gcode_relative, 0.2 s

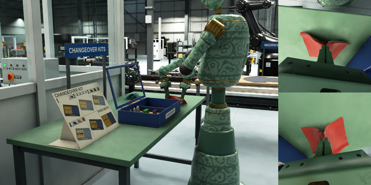R 397 -124 68, -24 6 -97, -24 -97 0, 3. L 278 -105 73, 25 -6 -97, 24 97 0, 2. Base. Camera -100 2101 504, 31 -93 -17, -95 -32 -1

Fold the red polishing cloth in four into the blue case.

T1 G91 G1 X1.7 Y-1.8 Z29.8 A-0.1 B0.1 C-1.1 S2.5
T2 G91 G1 X3.0 Y0.5 Z29.7 A0.2 B0.2 C-1.1 S1.4
